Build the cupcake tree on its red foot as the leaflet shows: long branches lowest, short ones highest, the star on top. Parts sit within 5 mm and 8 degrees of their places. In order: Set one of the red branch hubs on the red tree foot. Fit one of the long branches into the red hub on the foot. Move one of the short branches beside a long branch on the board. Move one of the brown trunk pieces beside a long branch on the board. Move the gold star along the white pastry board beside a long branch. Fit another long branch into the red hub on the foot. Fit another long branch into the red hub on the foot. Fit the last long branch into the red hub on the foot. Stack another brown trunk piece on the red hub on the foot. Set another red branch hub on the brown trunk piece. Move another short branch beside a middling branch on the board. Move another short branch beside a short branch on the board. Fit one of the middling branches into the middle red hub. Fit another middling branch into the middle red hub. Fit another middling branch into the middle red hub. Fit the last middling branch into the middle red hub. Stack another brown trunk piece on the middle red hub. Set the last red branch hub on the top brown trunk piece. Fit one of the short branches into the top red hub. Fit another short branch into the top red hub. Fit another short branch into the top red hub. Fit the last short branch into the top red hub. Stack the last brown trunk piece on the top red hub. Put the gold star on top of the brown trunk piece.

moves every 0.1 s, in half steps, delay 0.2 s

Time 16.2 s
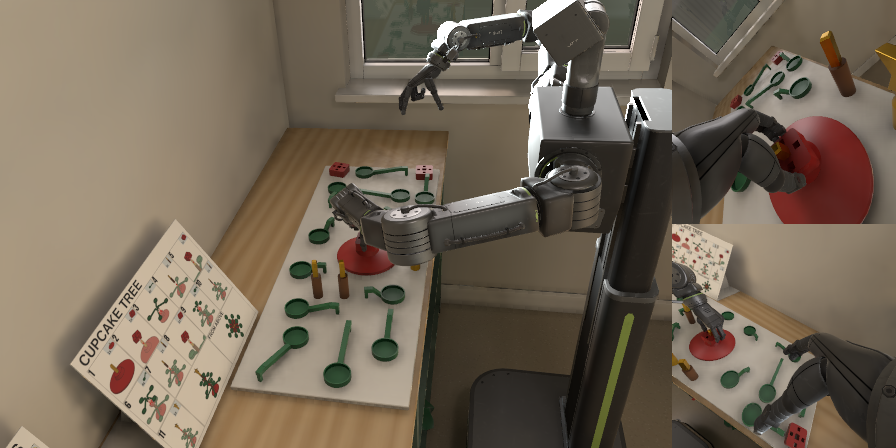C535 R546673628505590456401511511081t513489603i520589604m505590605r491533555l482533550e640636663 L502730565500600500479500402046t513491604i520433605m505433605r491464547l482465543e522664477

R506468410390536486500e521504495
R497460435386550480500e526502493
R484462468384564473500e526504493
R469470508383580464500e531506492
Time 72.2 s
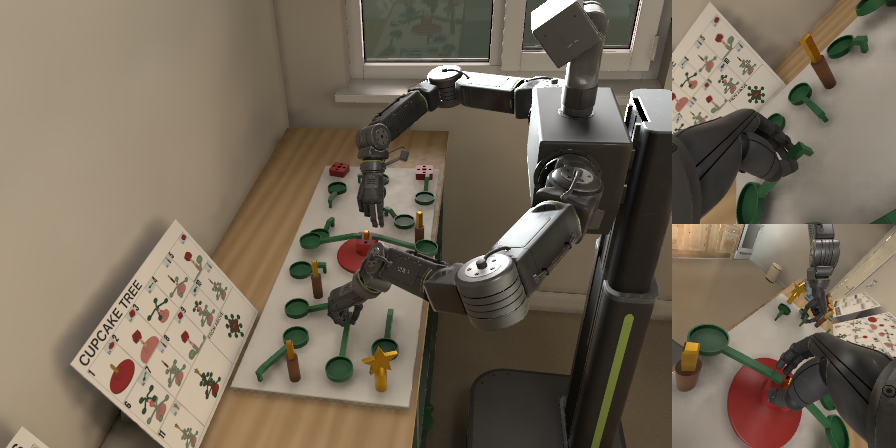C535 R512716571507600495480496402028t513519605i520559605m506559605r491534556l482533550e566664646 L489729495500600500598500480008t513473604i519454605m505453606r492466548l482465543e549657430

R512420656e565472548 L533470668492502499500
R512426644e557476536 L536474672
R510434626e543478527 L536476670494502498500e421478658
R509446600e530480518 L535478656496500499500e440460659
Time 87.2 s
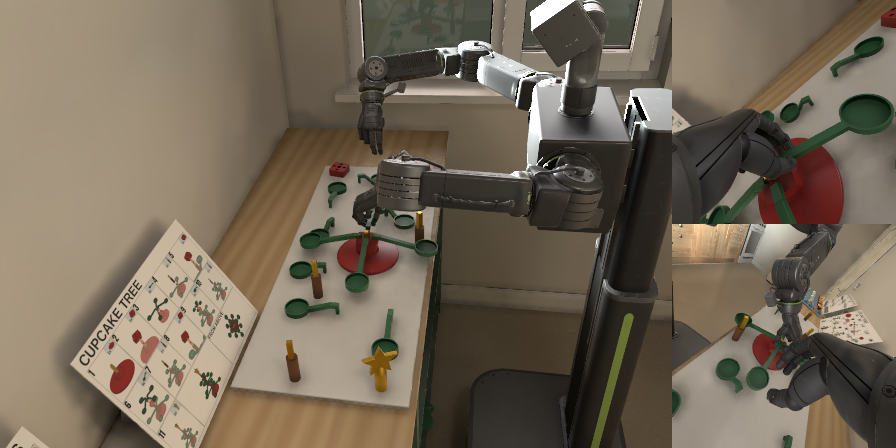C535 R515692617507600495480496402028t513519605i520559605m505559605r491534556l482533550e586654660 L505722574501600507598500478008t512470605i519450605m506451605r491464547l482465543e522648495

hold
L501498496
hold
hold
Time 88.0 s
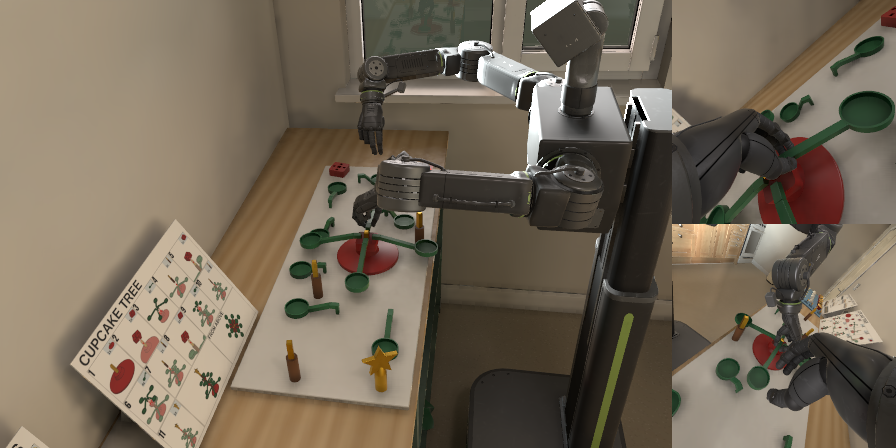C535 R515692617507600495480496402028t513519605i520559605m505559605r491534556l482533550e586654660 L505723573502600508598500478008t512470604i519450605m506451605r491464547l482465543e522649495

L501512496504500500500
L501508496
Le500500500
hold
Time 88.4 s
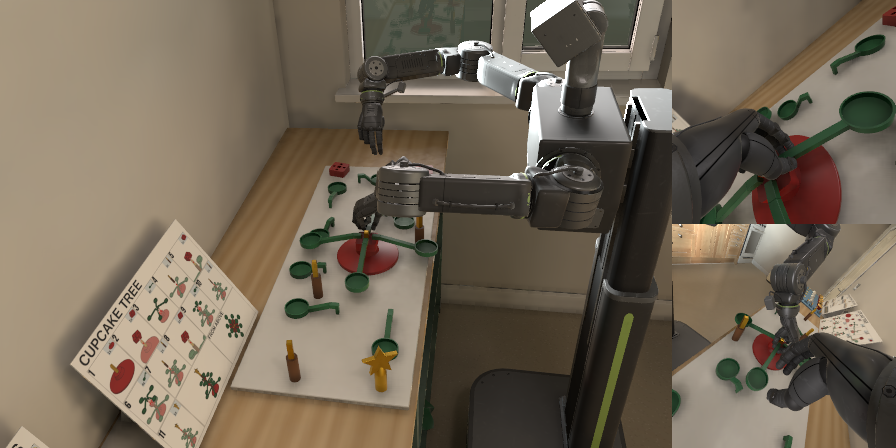C535 R515692617507600495480496402028t513519605i520559605m505559605r491534556l482533550e586654660 L505726573503599510598500479008t512470604i519450605m506451605r491464547l482465543e522651494

hold
hold
Rt500497500i500502500m500502500 Lt500489496i500505498m499505498
Rt500492500i500508500m500508500 L501498498t500496499i500502500m500502500
Rt500486500i500513500m500513500 Lt500501500i500499500m500499500
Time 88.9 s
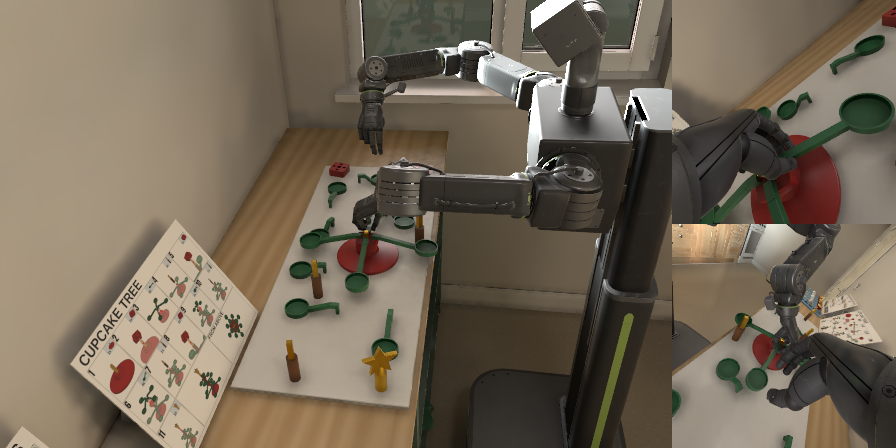C535 R515692617507600495480496402028t513519605i520559605m505559605r491534556l482533550e586654660 L505726573503599510598500479008t512470605i519450605m506451605r491464547l482465543e522650494

Rt500487500i500513500m500513500 Lt500501500i499499500
Lt500502500i499498500m500498500
L503498497t500502500i500497500m500497500
L503496497t500506500i500494500m500494500r500501501l500500501
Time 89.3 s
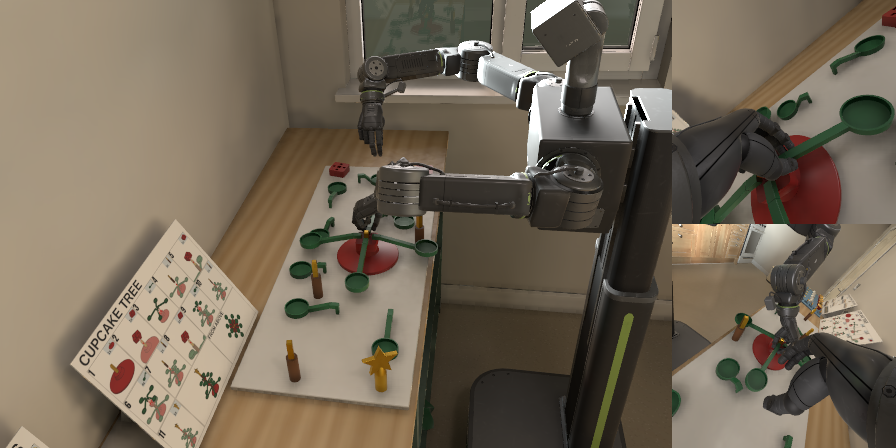C535 R515692617507600495480496402050t513508605i520571606m506571605r491534556l482533550e586654660 L505726573503599510598500478011t512472605i519449605m506449605r491464547l482465543e522650494

L501492496t500508500i501493500m500493500r500500503l501502502
L501478496t500506500m500494500r500502505l500501504
R504500495500502500500 L501460492r500501503l500501503
R512506479500506500500 L498444478500502500500t501501500r500502503
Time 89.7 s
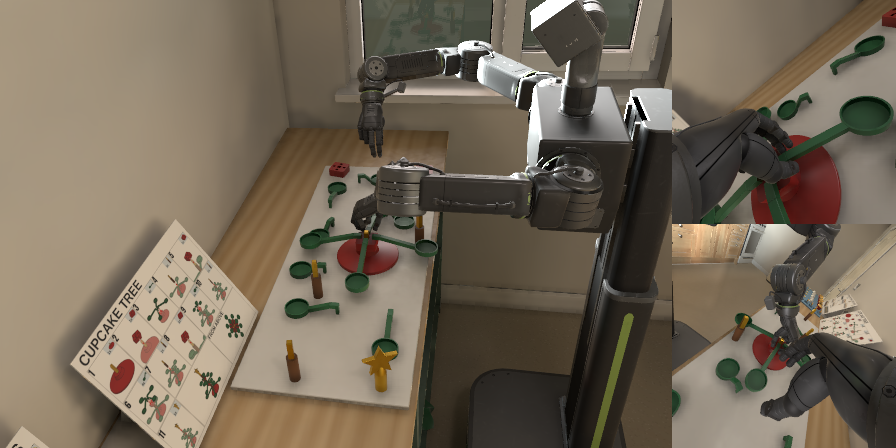C535 R515692617507600495480496402058t513504605i520574606m506574605r491534556l482533550e586654660 L505725573503599510598500479021t512477605i519444605m506444605r491465548l482466544e522650494

R523514457500512500500 L493434457497506501500r500501503l500500501e507452453
R536526426501524503500 L486432424496512500500l501500501e512446417
R547536402505534504500 L481432392495516502500l501500501e522446386
R559544383507548505500 L475436369493520502500r500500502l501500501e533454363
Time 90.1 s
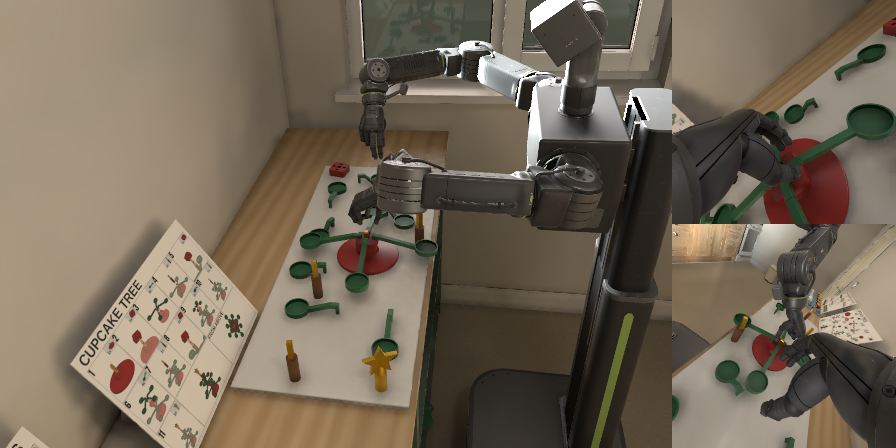C535 R517694613507600495475496403058t513504605i520574606m506575605r491534556l482533550e588654662 L504716569502599510597500477027t513480605i520441605m506441605r491467553l481467547e523643486

R563546374506556507500 L473440355493524502500l500500501e546464349
R566546371504558506500 L471442350493526502500l500500501e560474347
R565544373502554507500 L472444348492528503500l500500501e572486350
R559540383502546505500 L472446353492526503500l500500501e579492363
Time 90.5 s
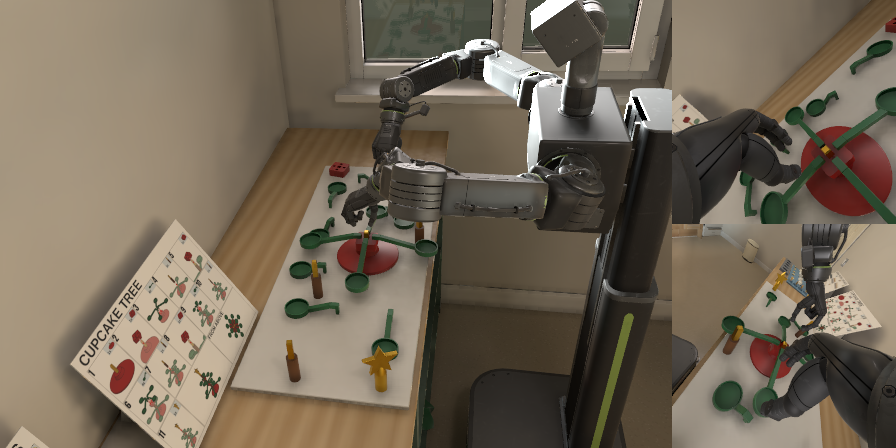C535 R524701598504600498454500411058t513504605i520574606m506575605r491534556l482533550e592654663 L500707551502600507594500467027t513480605i520441605m506441605r491467555l482467548e527637469

R551534399500536504500 L474450360492524503500
R540526423499526504500 L476456376493518502500
R529518445499518504500 L479462396495514502500l501500501
R516510468499510502500 L485472422496510500500
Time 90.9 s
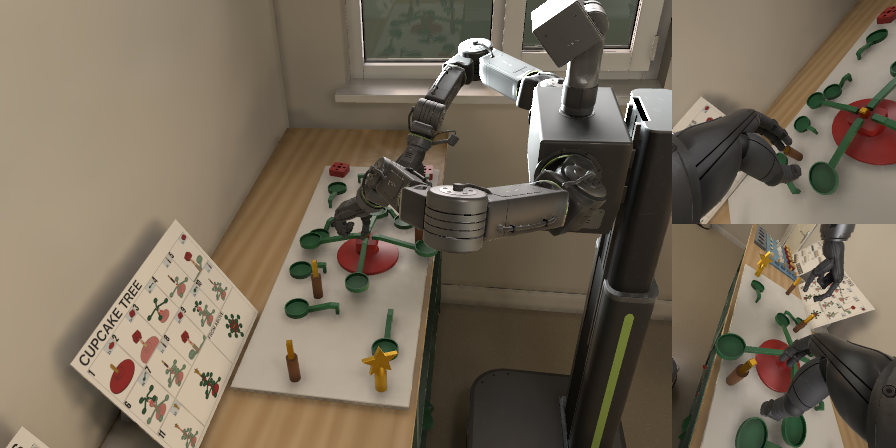C535 R534708578501600500431501427058t513504605i520574606m506575605r491534556l482533550e585653660 L495698526501600503588501453027t513480605i520441605m506441605r491467556l482467549e539635445

L491480443
L496488466
hold
hold
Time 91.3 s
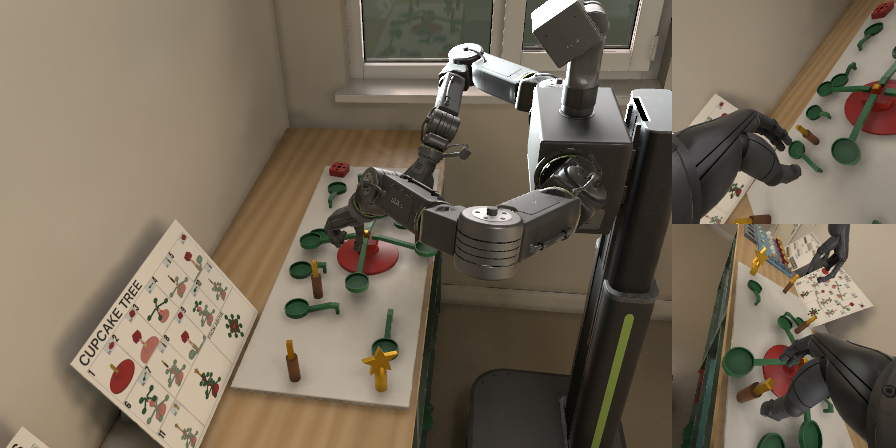C535 R537710571500600500426500433058t513504605i520574606m506575605r491534556l482533550e580655657 L492693511500600500585500447027t513480605i520441605m506441605r491467556l482467550e549638433

hold
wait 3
R504500501 L503498503
hold
hold
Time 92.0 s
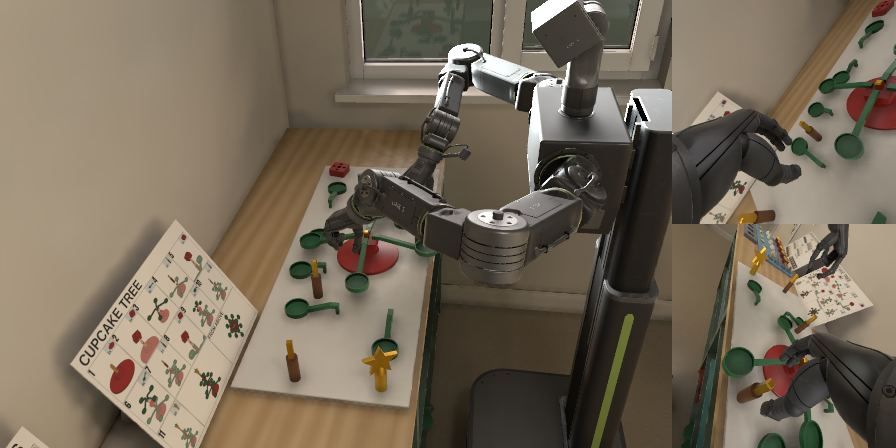C535 R537711571500600500426500433058t513504605i520574606m506575605r491534556l482533550e580655657 L492692509500600500585500447027t513480605i520441605m506441605r491467556l482467550e549638432

R504500501
hold
hold
R502510501t500505500i500496500m500495500
R502522501e495506496
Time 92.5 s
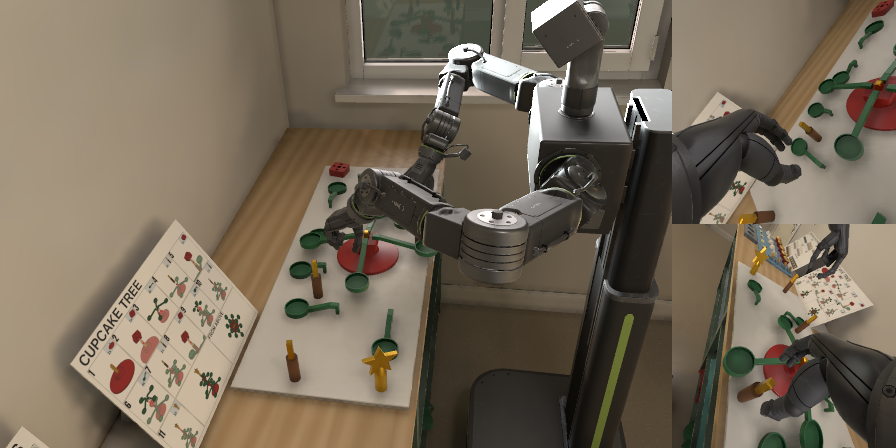C535 R537711571500600500426500433058t513504605i520574606m506575605r491534556l482533550e580655657 L492692510500600500585500447027t513480605i520441605m506441605r491467556l482467550e549638433

R502538501i500496500m500495500
R502548501t500504500i500496500m500495500
R502558501t500504500i500495500m500495500
R504562501t500504500m500495500
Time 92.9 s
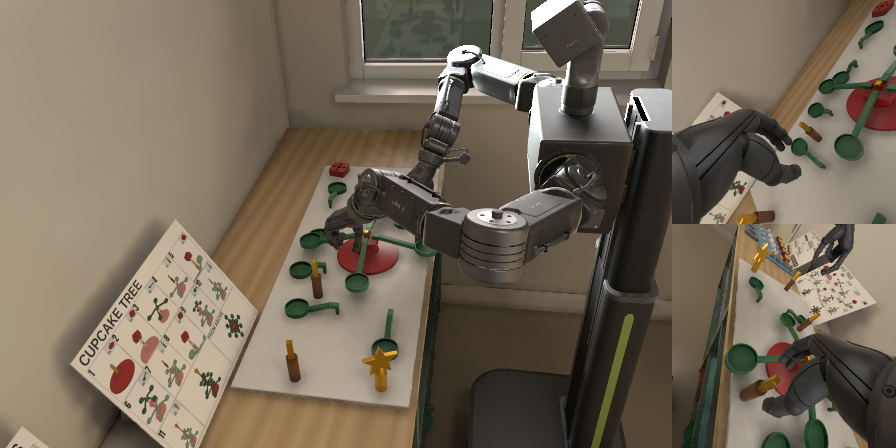C535 R537715571500600500426500433049t513509605i520570606m506570605r491534556l482533550e580656657 L492692510500600500585500447027t513480605i520441605m506441605r491467556l482467550e549638433

R502558501t500504500i500495500m500495500
R503550499t500504500i500495500m500495500
R503536499t500504500i500494500m500495500
R503526499t500504500i500494500m500495500
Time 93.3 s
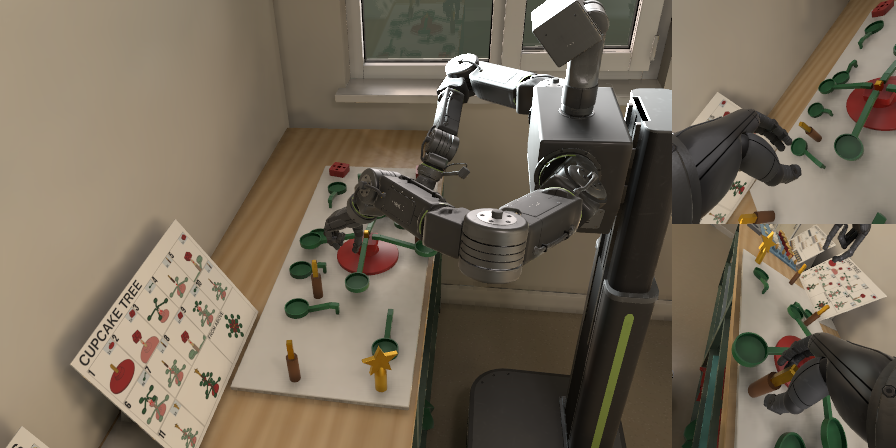C535 R537725572500600500426500433039t513513605i520565606m505563605r491534556l482533550e579662657 L492692510500600500585500447027t513480605i520441605m506441605r491467556l482467550e549638433

R502514501t500504500i500494500m500495500
Rt500505500i500494500m500495500
Rt500505500i500494500m500495500
Rt500505500i500494500m500495500
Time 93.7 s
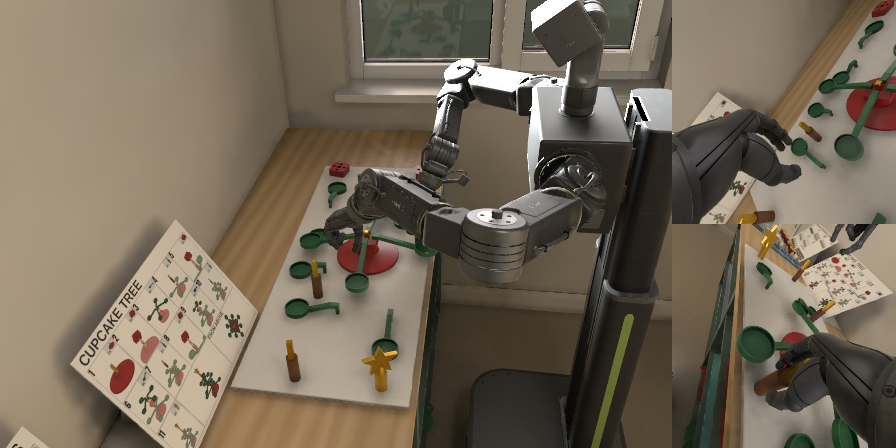C535 R537729571500600500426500433028t513518605i520558606m505557605r491534556l482533550e579666656 L492692510500600500585500447027t513480605i520441605m506441605r491467556l482467550e549638433

Rt500505500i500494500m500494500
Rt499500500i500499500m500497500
Rt500507498i499497498m500498498r500500499
Rt501513496i499495497m499496497r500500497l500500498
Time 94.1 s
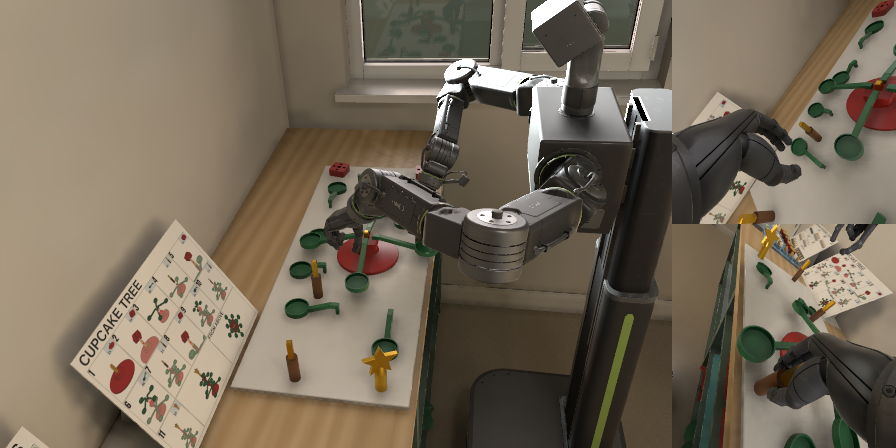C535 R537729571500600500426500433020t513521605i520552606m506553606r491534556l482533550e579666656 L492692510500600500585500447027t513480605i520441605m506441605r491467556l482467550e549638433

Rt502518495i499492498m499494497
Rt502516496i499492498
R502488501t501512497i499493498r500500498l501500498
R503470499t501509498i498494498m500494498r500500498
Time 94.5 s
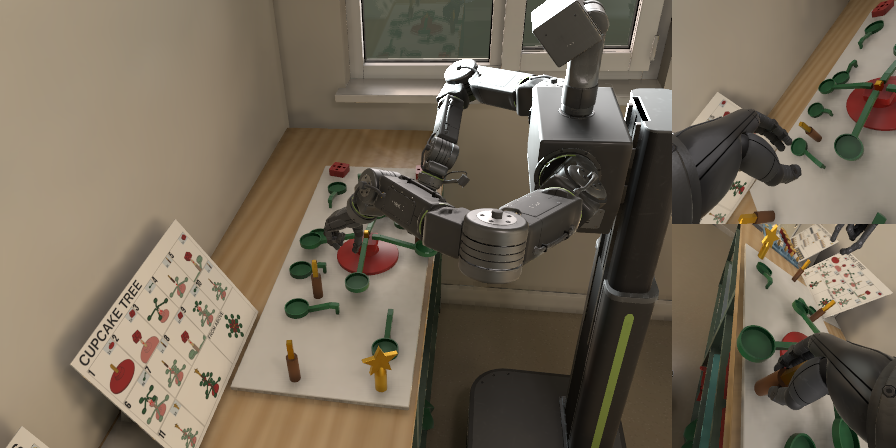C535 R537729571500600500426500433018t513523604i521552605m505553605r492534553l482533548e579666656 L492692510500600500585500447027t513480605i520441605m506441605r491467556l482467550e549638433

R493450497500498500500r500500498l501500498
R472434494r500500498l500500498e482452491
R443424487500494500500t500510497r500500498e467438481 Le499500502
R412418479500492500500
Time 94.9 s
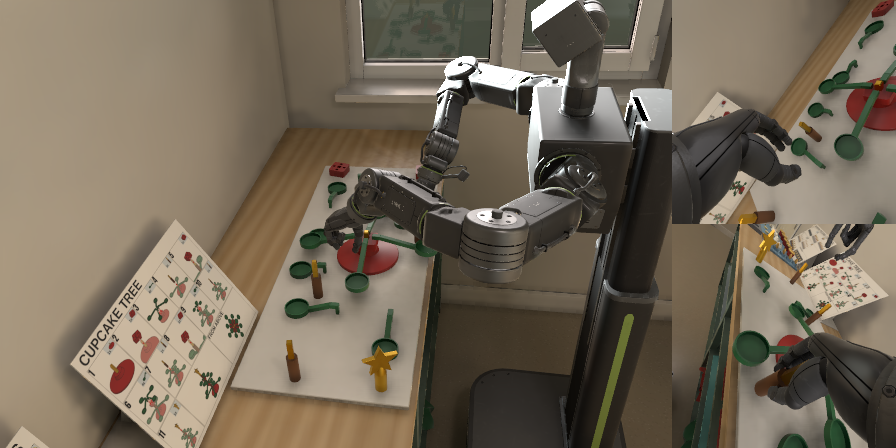C535 R536723571500600500426500433018t513522605i520552605m505553605r492534551l483533546e578662656 L492692510500600500585500447027t513480605i520441605m506441605r491467556l482467550e549638433

R392418474500490500500m501496498r500501498l500500498
R384422473500488500500
R390436475499490502500t500513497i499493498m500494498r500501498
R401454478499492502500t501514496m500493497l500501499
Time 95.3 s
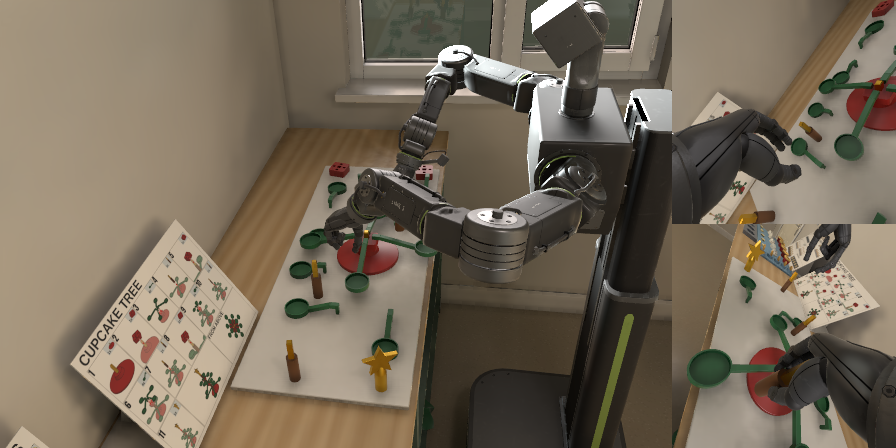C535 R522711568500600500429500429018t513522604i520552605m505553605r492534549l482533544e572654652 L492692510500600500585500447027t513480605i520441605m506441605r491467556l482467550e549638433

R423478482499494502500t501515496r500501499
R447500488i499492497
R471512493l500501500
R488512498r499501499
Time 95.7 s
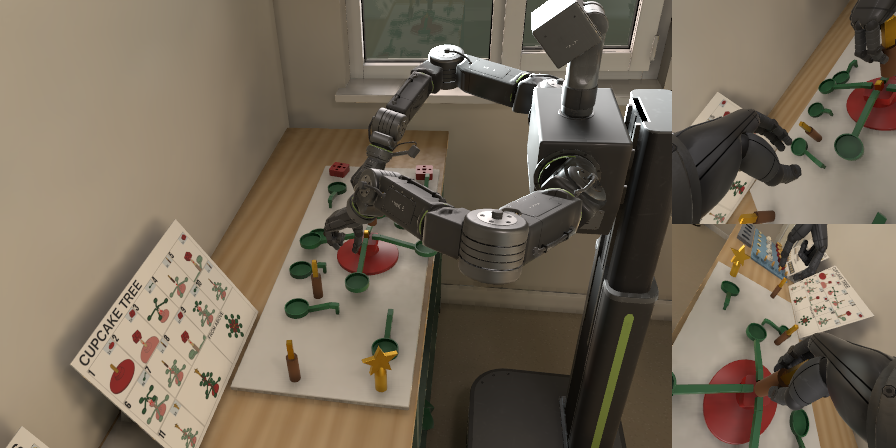C535 R506704564501600500433501426017t513522604i520552605m506553605r492535548l482534543e564650644 L492692510500600500585500447027t513480605i520441605m506441605r491467556l482467550e549638433

Rt501512497i499494499m499494498
Rt501510498i499496499m499495498
hold
Ri498495498
